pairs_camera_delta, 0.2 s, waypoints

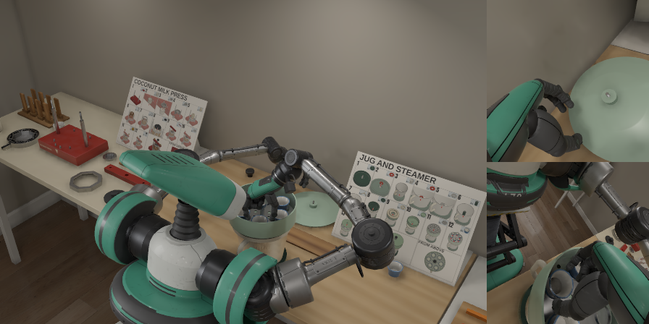R 48 158 1599, 2 84 54, -99 -5 11, 34, tips 15 13 124, 15 81 126, 6 44 74, -10 40 66, -21 39 59. L 194 89 2011, 1 85 53, -82 32 -48, 43, tips 15 -18 124, 24 -75 126, 6 -76 125, -10 -40 66, -22 -39 60. Base. Camera 1234, -2 -84 -54

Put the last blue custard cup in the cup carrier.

R: position x=+7 y=-24 z=-16 rotation rx=+0.0 ry=+0.1 rz=+0.0 grip=+7 thumb thumb_x=+0 thumb_y=-4 thumb_z=+0 index index_x=+0 index_y=+5 index_z=+0 middle middle_x=+0 middle_y=+0 middle_z=-1 ring ring_x=+0 ring_y=+0 ring_z=+0 little little_x=+0 little_y=+0 little_z=+0 | L: position x=+0 y=+0 z=+0 grip=+1 thumb thumb_x=+0 thumb_y=-1 thumb_z=+0 index index_x=+0 index_y=+0 index_z=+0 middle middle_x=+0 middle_y=+0 middle_z=+0 ring ring_x=+0 ring_y=+0 ring_z=-1 little little_x=+0 little_y=+0 little_z=+0 | base forward=+0 left=-1 turn_left=+0.0
